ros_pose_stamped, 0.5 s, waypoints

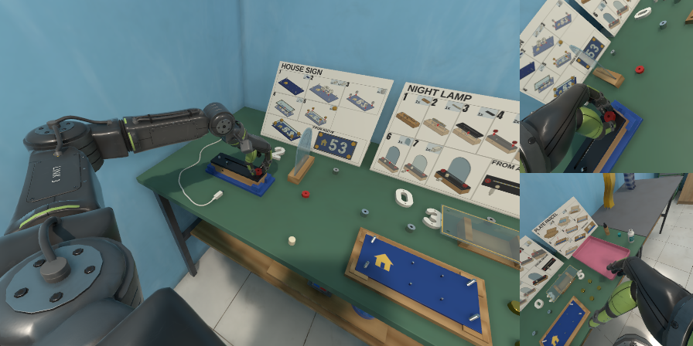R 322 -363 1107, 55 52 -65, 47 -84 -27, 96, tips 15 -12 123, 21 106 124, 4 106 125, -13 107 122, -28 104 102. L 500 393 848, 0 1 -100, -95 32 1, 16, tips 16 -31 124, 24 -61 125, 6 -62 126, -10 -41 57, -21 -41 52. Base. Head 39 41. Camera 85 53 1305, 59 47 -66, 63 -78 0
right_pose: {position: {x: 0.3223, y: -0.3631, z: 1.1070}, orientation: {x: -0.892, y: -0.173, z: -0.354, w: 0.222}}
right_gripper: {position: 0.0960}
right_thumb: {thumb_x: 0.0149, thumb_y: -0.0120, thumb_z: 0.1231}
right_index: {index_x: 0.0211, index_y: 0.1056, index_z: 0.1242}
right_middle: {middle_x: 0.0039, middle_y: 0.1063, middle_z: 0.1253}
right_ring: {ring_x: -0.0126, ring_y: 0.1067, ring_z: 0.1216}
right_little: {little_x: -0.0282, little_y: 0.1044, little_z: 0.1022}
left_pose: {position: {x: 0.4998, y: 0.3930, z: 0.8483}, orientation: {x: -0.582, y: 0.813, z: 0.005, w: 0.003}}
left_gripper: {position: 0.0160}
left_thumb: {thumb_x: 0.0161, thumb_y: -0.0306, thumb_z: 0.1244}
left_index: {index_x: 0.0238, index_y: -0.0615, index_z: 0.1250}
left_middle: {middle_x: 0.0060, middle_y: -0.0619, middle_z: 0.1260}
left_ring: {ring_x: -0.0096, ring_y: -0.0408, ring_z: 0.0572}
left_little: {little_x: -0.0215, little_y: -0.0409, little_z: 0.0521}
base: {forward: 0.0000, left: 0.0000, turn_left: 0.000}
head: {pan: 0.678, tilt: 0.721}

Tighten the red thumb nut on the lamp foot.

right_pose: {position: {x: 0.3226, y: -0.3634, z: 1.1067}, orientation: {x: -0.892, y: -0.173, z: -0.354, w: 0.222}}
left_pose: {position: {x: 0.5016, y: 0.3936, z: 0.8483}, orientation: {x: -0.199, y: 0.980, z: 0.000, w: 0.003}}
left_gripper: {position: 0.0011}
left_thumb: {thumb_x: 0.0131, thumb_y: -0.0457, thumb_z: 0.1194}
left_index: {index_x: 0.0227, index_y: -0.0556, index_z: 0.1231}
left_middle: {middle_x: 0.0057, middle_y: -0.0532, middle_z: 0.1223}
left_ring: {ring_x: -0.0102, ring_y: -0.0433, ring_z: 0.0558}
left_little: {little_x: -0.0214, little_y: -0.0418, little_z: 0.0512}
base: {forward: -0.0001, left: 0.0002, turn_left: 0.000}
